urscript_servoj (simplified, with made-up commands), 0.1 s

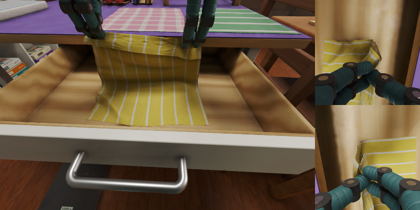R joints 116 50 -86 112 91 -79 -93, 440 -47 798, 0 0 -100, -100 0 0, 0, tips 0 -6 145, 12 2 146, -12 6 147. L joints 113 65 -83 120 -87 80 80, 437 134 814, -1 0 -100, 100 1 -1, 0, tips 0 7 145, 12 -2 146, -12 -4 147. Torso joints 365. Base. Head 3 46. Camera 173 4 888, 70 4 -72, 5 -100 0
right: servoj([2.0234, 0.8658, -1.4933, 1.9520, 1.5921, -1.3715, -1.6160])
right: rq_move(255)
right: set_thumb([0.000, -0.006, 0.145])
right: set_index([0.012, 0.002, 0.146])
right: set_middle([-0.012, 0.006, 0.147])
left: servoj([1.9725, 1.1355, -1.4513, 2.0919, -1.5250, 1.3967, 1.4034])
left: rq_move(255)
left: set_thumb([0.000, 0.007, 0.145])
left: set_index([0.012, -0.002, 0.146])
left: set_middle([-0.012, -0.004, 0.147])
set_torso([0.365])
set_base([0.000, 0.000, 0.0000])
set_head([0.0503, 0.7980])

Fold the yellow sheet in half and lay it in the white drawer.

right: servoj([2.0166, 0.8609, -1.4970, 1.9411, 1.5827, -1.3668, -1.6216])
right: set_thumb([0.000, 0.021, 0.129])
right: set_index([0.012, -0.017, 0.135])
right: set_middle([-0.012, -0.018, 0.135])
left: servoj([1.9650, 1.1316, -1.4549, 2.0822, -1.5353, 1.3907, 1.3973])
left: set_thumb([0.000, -0.020, 0.129])
left: set_index([0.012, 0.017, 0.135])
left: set_middle([-0.012, 0.018, 0.135])
